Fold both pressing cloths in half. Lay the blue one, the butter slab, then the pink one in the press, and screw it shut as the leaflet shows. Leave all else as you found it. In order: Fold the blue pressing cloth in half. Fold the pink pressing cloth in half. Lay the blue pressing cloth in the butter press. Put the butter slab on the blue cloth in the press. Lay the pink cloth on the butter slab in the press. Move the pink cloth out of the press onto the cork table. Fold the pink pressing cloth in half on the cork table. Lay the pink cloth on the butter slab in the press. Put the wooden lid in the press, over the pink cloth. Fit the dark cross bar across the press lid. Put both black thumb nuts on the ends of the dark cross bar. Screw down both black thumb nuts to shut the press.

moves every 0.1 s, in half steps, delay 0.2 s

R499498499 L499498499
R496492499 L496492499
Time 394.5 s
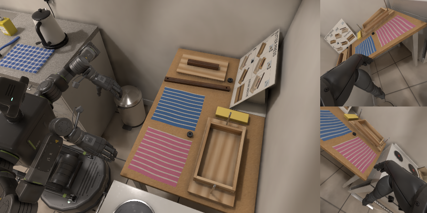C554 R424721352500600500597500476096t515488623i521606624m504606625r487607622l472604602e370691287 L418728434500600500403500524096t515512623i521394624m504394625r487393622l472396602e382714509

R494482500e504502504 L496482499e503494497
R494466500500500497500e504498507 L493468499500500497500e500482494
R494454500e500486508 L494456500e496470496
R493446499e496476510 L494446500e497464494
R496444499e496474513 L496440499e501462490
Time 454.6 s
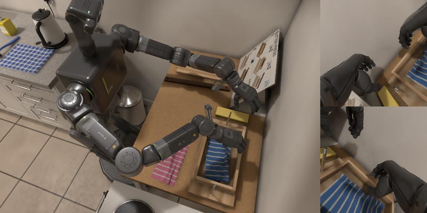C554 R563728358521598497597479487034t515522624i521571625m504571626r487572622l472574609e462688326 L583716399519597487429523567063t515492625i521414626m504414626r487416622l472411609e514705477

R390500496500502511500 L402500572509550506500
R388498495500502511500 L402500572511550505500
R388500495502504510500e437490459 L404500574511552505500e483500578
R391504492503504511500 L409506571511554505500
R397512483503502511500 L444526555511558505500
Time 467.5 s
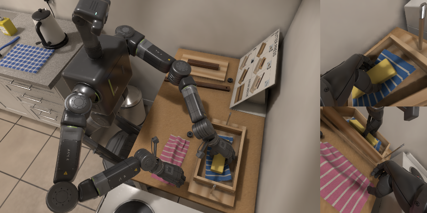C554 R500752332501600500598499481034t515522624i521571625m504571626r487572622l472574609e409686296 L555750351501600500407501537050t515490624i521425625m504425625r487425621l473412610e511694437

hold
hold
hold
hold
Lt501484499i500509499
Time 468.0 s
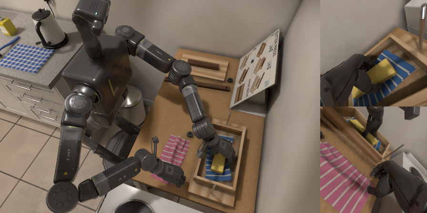C554 R500752332501600500598499481034t515522624i521571625m504571626r487572622l472574609e410686296 L555750351500600500407500537050t515490624i521425625m504425625r487425621l473412610e512693437

Lt501491500i500502500m501499500r500496501
Lt500500501i500492500m500491500r500490501l500497499
Lt500506500i500487500m500486500r500486500
Lt500507500i500487499m500487500
Lm500493500
Lt500502500i500497500
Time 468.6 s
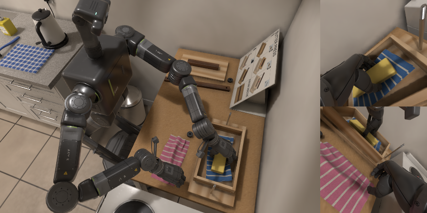C554 R500752332501600500598499481034t515522624i521571625m504571626r487572622l472574609e409686296 L555750351500600500407500537062t515492625i521415626m504414625r487413622l473410609e512693437

hold
L497484503i500501500
L497444503i500501500
R499496504 L487408507500502500500t500496500i500503500m500504500r500504500l500504500e520454517
R497496506 L458408523500506500500t500491500i500508500m500510500r500510500l500509500e536444538
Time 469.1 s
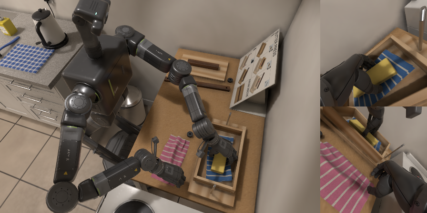C554 R500752332501600500598500481034t515522624i521571625m504571626r487572622l472574609e409686296 L555748351500600500407500537071t515496625i521410625m504410625r487410621l473409609e512693438

L428434539500510500500t500489500i500512500m500512500r500512500l500511500e539458555
R500498506 L406466551500514500500t500489500i500512500m500512500r500512500e533494560
R500498506 L398486554501514501500t500490500i500511500m500510500r500505500l499507499
L393504555501516501500t500492500i500505500m500505500r500505500l500504500
R497496503 L398514554501516501500t500497500i500504500m500503500r500504500l500504500
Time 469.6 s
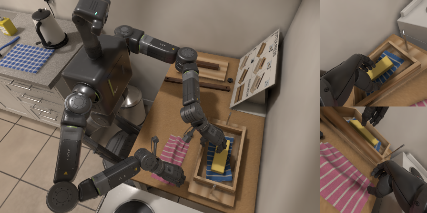C554 R500752333501600500598499481034t515522624i521571625m504571626r487572622l472574609e410686296 L540731358501600499410501544045t515484625i521423625m504424625r487424622l473422609e520684448

R499496504 L412540554501516501500t500501500i500501500
L431568551501514501500t500496499i500504500m500502500e503538540
R500498506 L460592544500512500500t500499500i500501500m501500500e499546538
R499498504 L479592533499510501500i500499500m500500501l500499500e496546533
L492560520i500499500m500500501l500499500
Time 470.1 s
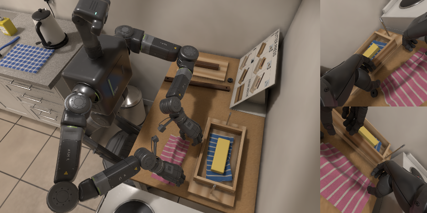C554 R500751333501600500598499481034t515522624i521571625m504571626r487572622l472574609e410687296 L519741371501600500417501555034t515478624i521430625m504429625r487428622l473426609e523691460

Lm499500500l500499500
Lm500500499l500501500
Ll500501500
hold
R499506501 L499506501
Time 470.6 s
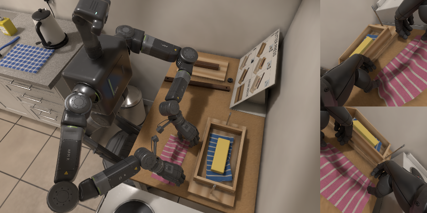C554 R500751333501600500598499481034t515522624i521571625m504571626r487572622l472574609e410687296 L517751374500600499419501558035t515478625i521429625m504429625r487428622l472426609e522698465

R497516500 L496516499
R497524497 L494526497500498500500
R497526497 L496526496
R497522497 L497520497
R497512500
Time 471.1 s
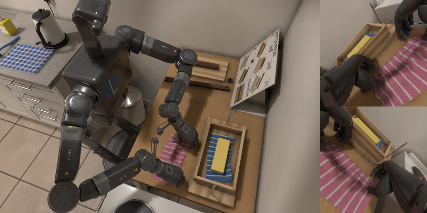C554 R500755333501600500598499481034t515522624i521571625m504571626r487572622l472574609e410688297 L517755373500600500418500557035t515478625i521429625m504428625r487428622l472426609e522699464

R499504501
R499504504 L500500503
R500504503 L500502503
R500504503t500501500i500498500m500498500r500498500l500499500 L500504503t500498500i500501500r500501500l500501500
R497504503t501505500i500495500m500494500r500495500l500495500 L497502503t500494500i500505500m500504500r500505500l500505500
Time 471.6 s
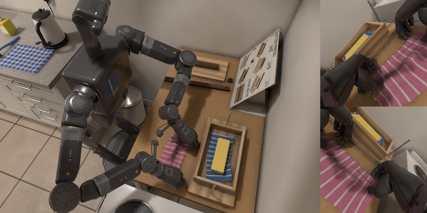C554 R499758332501600500598499481034t514522624i521571625m504571626r487572622l472574609e410689297 L517758373500600499418501557035t515478625i521429625m504428625r487428622l472426609e521701463

R494504503i500495500r500495500 L496502504
R493504502i500494500m500494500r500495500l500495500 L494500506t500494500i500505500m500504500r500505500l500505500
R493504502t501504500i500494500m500494500r500494500l500495500 L496500507t500495500i500505500m500504500r500505500l500505500
R492502503t501504500i500494500m500494500l501494500 L494500506t500495500i500505500m500504500r500505500l500505500
R492502503i500494500m500494500r500494500l501494500 L494502506t500495500i500505500m500504500r500505500l500505500
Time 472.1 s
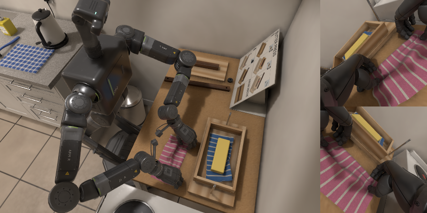C554 R498758332500600500598500481024t514526624i521565626m504564626r487566622l472568609e410689297 L516758373500600499418501557024t515472625i521434625m504432625r487434622l472432609e521702463

R492504503t501503501i500494500m500494500r500494500l500494500 L494504506t500495500i500505500m500504500r500505500l500505500
R492504503t501503501i500494500m500494500r500494500l500495500 L494504506t500495500i500505500m500504500r500505500l500505500
R492504503t501504500i500493499m500494499r500494500l500494500 L494504506t500495500i500506500m500504501r500505500l500505500
R492504503t501504500i500493499m500494499r500494500l500494500 L494504506t500495500i500506500m500504501r500505500l500505500
R493504504t501504500i500494499m500494499r500494500l500494500 L496504507t500495500i500506500m500505500r500505500l500505500
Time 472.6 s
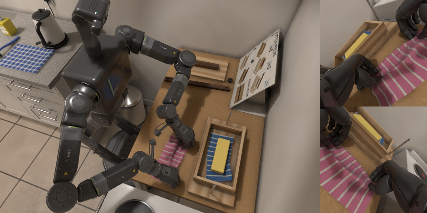C554 R497758333501600500598499481008t514532624i521556626m504555626r487557622l472559609e408688297 L514758374500600499418501557010t515465625i521442626m504439625r487442622l472440609e521702464

R493504504t500504501i500495500m500495500r500494500l500494500 L496504507t500494499i500507499m500506499r500505500l501505500
R493504504t501504500i500496499m500495500r500495499l500494500 L496506507t500494499i500507498m500506499r500505500l501505500
Rt501505500i500495499 Lt500493499i500507498m500505500r500506500l500505500
Rt501507500 Lt500497500i500503499m500505500l500504500
R496506501t501506498i499498499r500499500 Lt499499499m500505500
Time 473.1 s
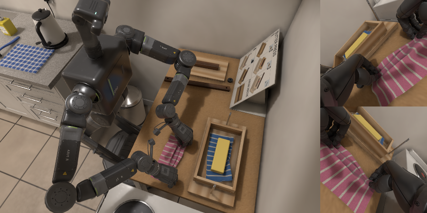C554 R496758333501600500598499481000t515536625i522550626m504550627r487548622l472550610e407688297 L513758375501600499418501557000t516461625i521447626m504446625r487449622l473448609e521703465

Rt501513496i498493498m501494497 Lm500506500
Rt502519493i498489496m501492496 Lt500493498i499507498m500501499
Rt502520493i499488496 Lt500486496i499509497m500501498
Lt501480493i498511495m500502497
Li498512496
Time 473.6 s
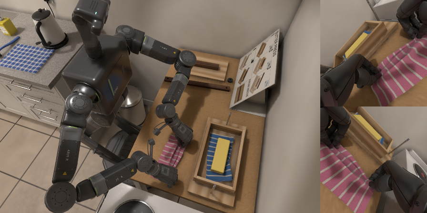C554 R496758333501600500598499481000t514537625i521551626m504550627r487547621l472548610e407688297 L513758375501600499418501557000t516461625i522447626m504450626r487453622l472451609e521703465

R496504501 L499504501
R496502501 L500500503
R496490504 L499490501m501503499
R496476507 L496476499
R499458507 L493456496
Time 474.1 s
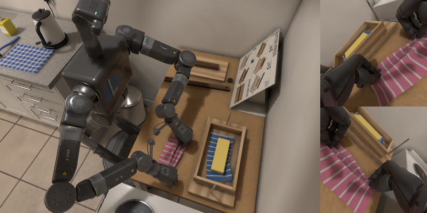C554 R495758333501600500598499481000t515537625i522549625m504550627r487547621l472548610e407688297 L513758375500600499418501557000t515460625i520446627m504450624r487453622l472451609e521703465

R500442506 L494442497
R501434504 L497434500
R500434503 L500436503e510462493
R499454501 L500454503
R500478503 L500478503
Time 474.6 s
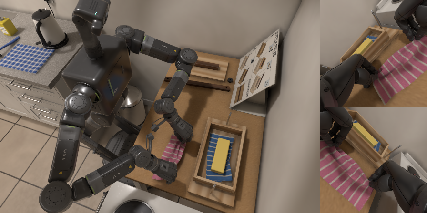C554 R495746334501600500598499481000t515537625i522549625m504549626r487547621l472548610e405685296 L512746374500600499418501557000t515460625i520447627m504450625r487453622l472451609e522698463

R500496503
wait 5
L500500503
hold
hold
hold
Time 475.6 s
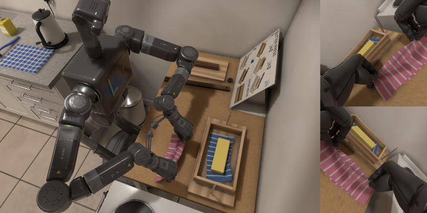C554 R495742334501600500598499481000t515537625i522549625m504549626r487547621l472548610e405683296 L512742375500600499418501557000t515460625i520447627m504450625r487453622l472451609e523694463

R509458508 L507460507
R519420515 L516422512
R524398521 L521398518
R527402524499498501500 L523402522
R537410528e558480501 L533410526500498500500e513446521
R549422533500496500500 L541420532500496500500
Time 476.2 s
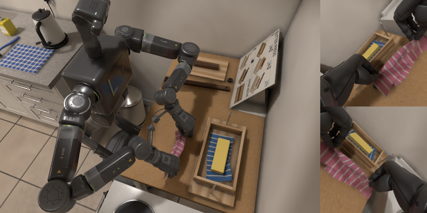C554 R498730336501600500598499481000t515537625i522549625m504549626r487547621l472548610e409681296 L515730376500600499418501557000t515460625i520447627m504450625r487453622l472451609e525689465

R563440541500494500500 L556440537500494500500
R573458543500494500500 L564458540500494500500
R581474531500496497500 L574474527500496497500
R582484513499496496500 L577484510499496496500
R576492493497498494500 L575492492499498496500
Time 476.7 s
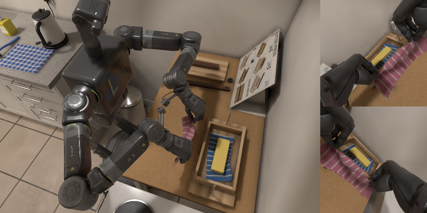C554 R512712344500600500599500484000t515537625i522549625m504549626r487547621l472548610e428678298 L527712384500600499416501554000t515460625i520447627m504450625r487453622l472451609e527679474

R572498481498500493500 L570496482497498494500
R565508479500500492500e528504511 L562508479496500493500e498500493
R555520481498500493500 L553522482
R532538490498500493500 L535538490496500496500
R513554498 L513554498496500496500
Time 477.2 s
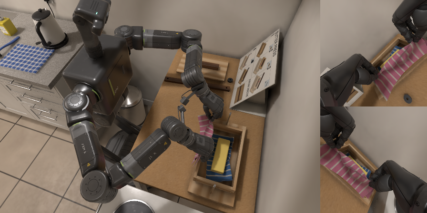C554 R532711343504600500599496486000t515537625i522549625m504549626r487547621l472548610e441679302 L546711382504600498415505553000t515460625i520447627m504450625r487453622l472451609e528678475

R500562500500500494500 L501562504497500494500
R500560500498500493500 L500560503497500494500
R511558497497500492500 L513558498496500493500
R527552493498500490500 L527552493494500492500
R539544488498500487500 L541546487491500489500e494526497
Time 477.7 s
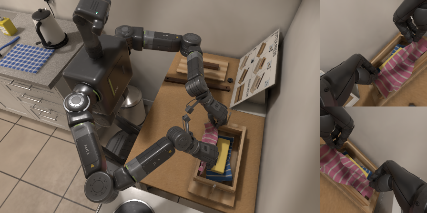C554 R537724341509600499599491486000t515537625i522549625m504549626r487547621l472548610e441685303 L551724381508600496416509553000t515460625i520447627m504450625r487453622l472451609e527686476

R546538484498500484500 L546538484490500487500e494520492
R549534484498500484500 L549534484491500486500
R546532484497500486500 L548532485493500487500
R541530487497500489500 L542532488494500492500
R537528488497500492500 L535528490496500493500
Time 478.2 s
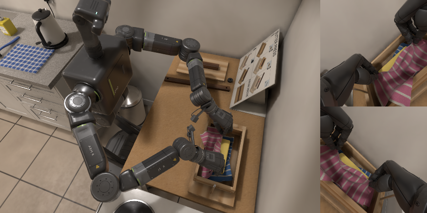C554 R547736337519598498597480487000t515537625i522549625m504549626r487547621l472548610e443692305 L561736377517598489417520552000t515460625i520447627m504450625r487453622l472451609e525692474

R531524491e520510514 L530526492
R524522493l500501500e521506512 L524522493
R514514497t502514495i498495498m500498498r500504501l500504500 L514514497t501488495i500508497m500500499r500497500l500497500
Rt501504498i499504500m500506499r500509500l501506500 Lt500499498i501497500m500494500r500492500l499494500
Rt501497499i499511501m500511499r500510500l499512501 L500502503t500506500i501494499m500491501r500490500l500491500
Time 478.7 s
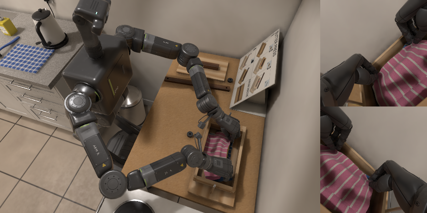C554 R556744334525597496596475487000t515537625i522549625m504549626r487547621l472549610e448696309 L571744373522597487418525552000t515460625i520447627m504450625r487453622l472451609e524697471

Rt501496499i500513501m500511499r500508500l500508500 Lt500509500i500493499m500491501r501492500l500489500
Rt501494500i500514500r500507500l500505499 Lt500510501i500494499r500493500l501493500
Rt501494501i500505499m500502500l501504499 Lt500509501i500497500m500498500l500495500
Rt501494501i500499499 Lt500509502l500498500
Lt500509502i500501500r500499500
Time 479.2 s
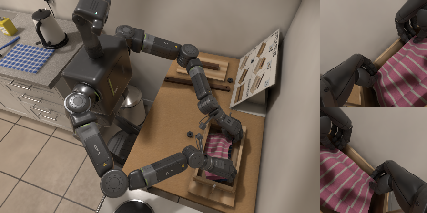C554 R557744334525597496596474487009t515536623i521561626m504560625r487558622l472559609e448697309 L572744373522597487418526551008t515462623i521440625m504440626r488442622l472439609e524697470

Rt501494501
Rr500499500 Lt500508502
Rt500502500i500498500m500499500r500494500l500495500 Lt500508502
R499498501t501509498i500495498m500497499 L499498501t500508502
Rt501513496i500493497m500496498r500496500
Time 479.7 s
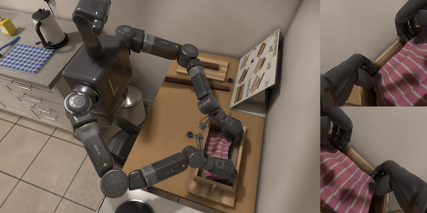C554 R557744334526597496596474487011t515535623i521560625m504560625r487561621l473563609e448697309 L572744373522597487418526551011t515465624i521440625m504439626r487439622l472437609e524697470

Rr500498500l500498500
Rl500498500
Ri499496499l500499500
Rm500499500 Lt500508501i500497500m500497500r500497500l500497500
R497498503t500501500i500499500m500501501r500502500l500502500 L496504504
R496502504t500494502i500503501m500504501r500506500l500506500 L496506504m500498500
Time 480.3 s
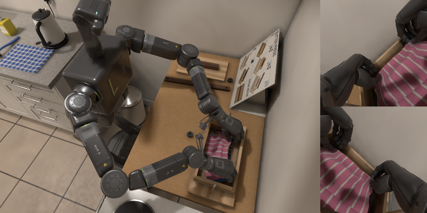C554 R557744334525597496596475487000t516543621i521557624m504557623r487555622l472557609e448697309 L572744373522597487418526551014t515468625i521440625m504439626r487439622l472437609e524697470

Rt500488503i500506501m500506501r500509500l500508500
Ri500507501m500506501l500507500 L496506504
Rt500488503i500504501 Lt500508501
R499498501t500489502 L496502504
R496486501t500489502 L494488506
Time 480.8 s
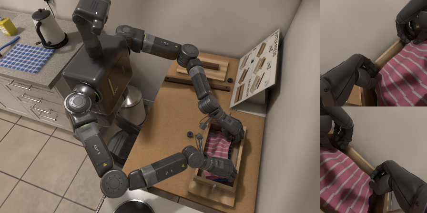C554 R557744334526597496596474487010t515537623i521562625m504562625r487563622l472564609e448697309 L572744373522597486418526551017t515469624i521437625m504437626r487436622l472434609e524697470

R493470504500500503500t500496501i500497500m500497500r500497500l500497500 L490470504500502503500t500502501i500503500m500503500r500503500l500503500
R492458511502494513500t500504500i500498500m500499500r500494500l500494500 L486458497507510510500t500496499i500502499m500501499r500506500l500506500
R490460519502486524500t500513497i500496498m500498499 L481460490516518518500t501487497i500504499m500503499l500506500
R492484526503478534500t500503500i500499500m500499500r500498500l500499500 L476482482522526527500t500495499i500501500m500501500r501500500l501500500
R493510524502478535500t500505498i500496499m500498499r500496500l500497500 L477510481522528529500t500497499r500502500l500502500
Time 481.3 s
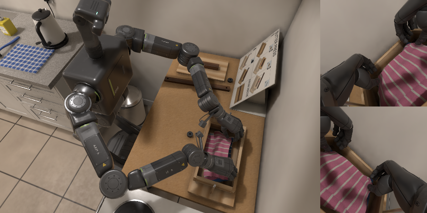C554 R556740334522597497597478488017t515529625i521561626m504562625r487561622l472563609e449694308 L570740373519597488419522554019t515472625i521439625m504438625r487439622l472437609e524694470

R496526518502484524500t500497501i500501501m500499501r500502500l500502500 L483528486514520520500t500495498i500503499m500502499r500498500l500498500
R496530510t500503499i500499500m500499500 L493530496t501487496i499507497m500504498
R496520504t500497501i500502501 L494520503i499507498
Li500504499r500504500l500504500
Rl500501500 L499498504t499510504i501495503m500497502r500499500l500499500
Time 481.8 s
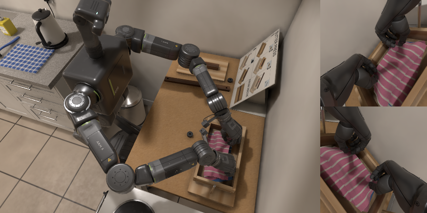C554 R554742339500600500600500502009t515536624i521559625m504560625r487559622l472561609e455690312 L565742369500600500428500569004t516461622i521443624m504441624r488440622l472438609e524691462

Li501495502
Lr500497500
Li500498500
hold
R499498501
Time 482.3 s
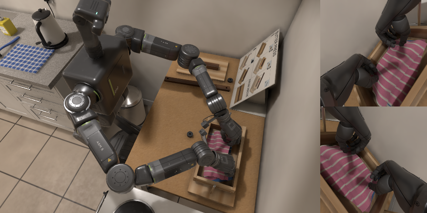C554 R554743339501600500600499502011t515534624i521560626m504560625r487560622l472563609e455691312 L565743370501600500428500569010t515465624i521440626m504440625r487439622l472437609e524691463

L497500503
R499500501
hold
R500500503 L500500503
R499500504
R496500501500498500500 L492502503500498500500
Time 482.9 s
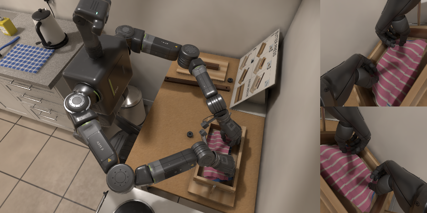C554 R554744339501600500600499502011t515534624i521560626m504560625r487560622l472563609e455691312 L565744370501600500428500569012t515466625i521440625m504440625r487439622l472437609e524691463

R493500502500496500500 L485500504500496500500
R492500500500494500500 L479502505500494500500
R492500500500492500500 L476500505500492500500
R491500497500490500500 L473500505500490500500
R491500497500490500500 L472500503499490501500
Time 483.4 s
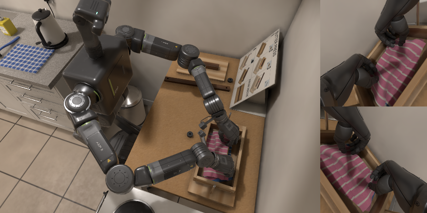C554 R553744339500600500600500505011t515534624i521560626m504560625r487560622l472563609e454691311 L562745370501600500425500567012t515466625i521440625m504440625r487439622l472437609e524692463

R490500499500490500500 L473502502500490500500
R492502500499492501500 L476502502500492500500
R494502500 L483502500
R497502500500498500500i500500499
hold
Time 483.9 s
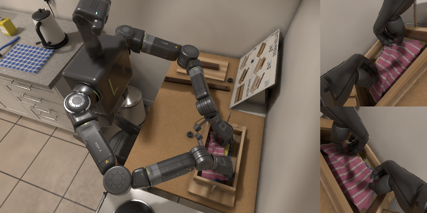C554 R551745338500600500599500513012t515534624i521561626m504560625r487560622l472563609e452691310 L556745370501600500420501560012t515466625i521440625m504440625r487439622l472437609e523693464

Ri500499499
hold
R497500503t499500500i500501500r500499500l500498500
R500500503t500505499i500499500m500499500r500496500l500495500 L501500501
R501500504500504500500t501511497i500496499m500498499 L510500504500504500500i499501500
R504500504500508500500t501513496i500494498m500497499 L518500504500508500500
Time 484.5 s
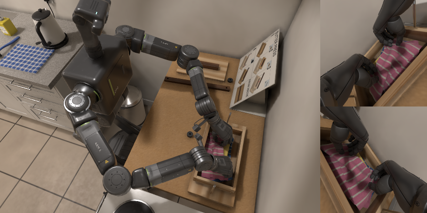C554 R551745338500600500599500514011t515534624i521560625m504560625r487560622l472562609e452691310 L556745370501600500420501560012t515466625i521440625m504440625r487439622l472437609e523694464

R507500507500510500500t501509497r500498500 L527500504500510500500m500499500
R509500508497510500500t500501500i500499500l500499500 L528500502500510500500i500499501
R509500508497510500500t499498501i500500501m500500501 L530500501500510500500i500498501
R509500506500510500500t499496501i500501501m500501501 L528500500500510500500i501498500
R507500504500510500500r500499500l501499500 L525500500500510500500
